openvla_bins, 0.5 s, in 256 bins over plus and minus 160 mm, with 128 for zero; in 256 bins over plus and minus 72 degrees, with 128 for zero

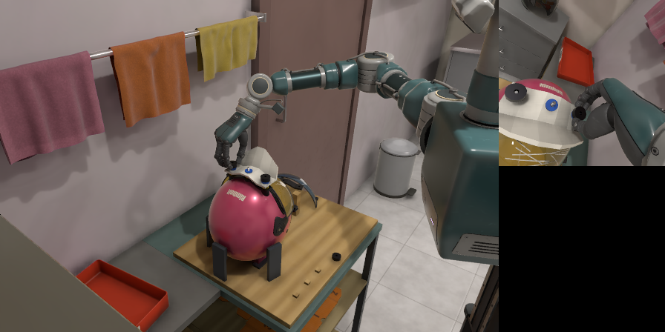R -46 -11 1137, -1 87 50, -77 31 -55, 20, tips 16 30 124, 24 64 125, 7 66 125, -10 43 57, -22 42 51. Base. Camera 1639, 0 -87 -50

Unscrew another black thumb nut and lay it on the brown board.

126 128 129 129 42 78 13 128 127 128 128 128 128 128 128 128 128 128 127 128 128 128 128 128 128
